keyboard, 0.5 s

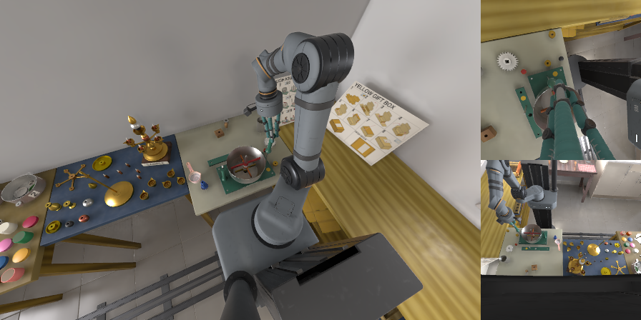R 146 561 479, 22 96 -15, 76 -27 -59, 29. Base. Head -22 58. Camera 822, 0 85 53, 100 0 0

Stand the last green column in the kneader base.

> f14 x9
